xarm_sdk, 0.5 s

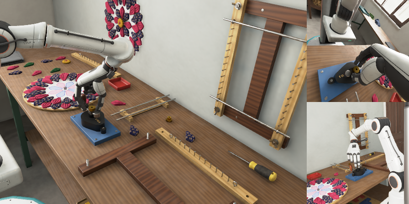R 508 -94 902, 0 0 -100, -66 75 0, 36, tips 22 37 176, 34 95 178, 9 95 178, -14 57 90, -30 56 82. Base. Camera 39 -1012 1524, 58 64 -50, 76 -64 5
arm.set_servo_cartesian([508.3, -93.5, 902.3, -179.8, 0.1, -138.7])
arm.set_gripper_position(224)
arm.move_thumb(21.7, 37.4, 176.4)
arm.move_index(33.6, 94.6, 177.8)
arm.move_middle(9.1, 94.6, 177.9)
arm.move_ring(-14.0, 57.5, 89.5)
arm.move_little(-30.4, 55.6, 81.6)
base.move(0.0, 0.0, 0.0)

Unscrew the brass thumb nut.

arm.set_servo_cartesian([507.8, -93.7, 902.2, -179.7, 0.7, -139.1])
arm.set_gripper_position(173)
arm.move_thumb(21.5, 41.6, 176.3)
arm.move_index(33.6, 90.6, 177.8)
arm.move_middle(9.1, 89.7, 177.9)
arm.move_ring(-14.0, 57.5, 93.6)
arm.move_little(-29.6, 55.8, 84.0)
base.move(0.0, -0.1, 0.0)
